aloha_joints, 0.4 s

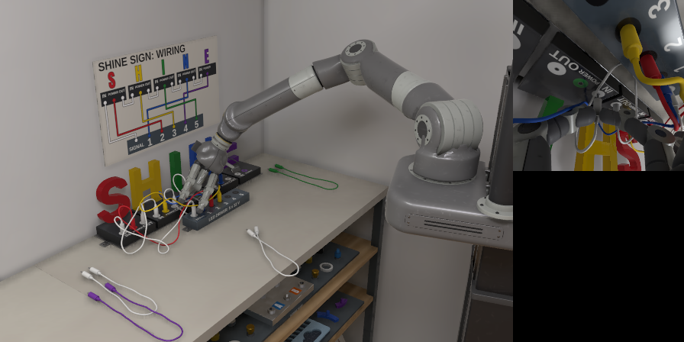R joints 55 77 57 81 133 -31 76, 796 -155 66, 52 27 -81, -46 89 0, 4, tips 0 -16 160, 30 126 155, 0 11 162, -30 123 158. Torso joints 875. Base. Camera 57 1248 804, 31 -86 -40, -94 -34 -1
[0.960, 1.340, 1.000, 1.410, 2.319, -0.542, 1.325, 0.02, 0.000, -0.016, 0.160, 0.030, 0.126, 0.155, 0.000, 0.011, 0.162, -0.030, 0.123, 0.158, 0.875, 0.000, 0.000, 0.000]

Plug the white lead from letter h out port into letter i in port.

[0.955, 1.356, 0.993, 1.403, 2.313, -0.535, 1.318, 0.00, 0.000, 0.009, 0.141, 0.030, 0.126, 0.155, 0.000, -0.027, 0.130, -0.030, 0.129, 0.152, 0.875, 0.000, 0.000, 0.000]
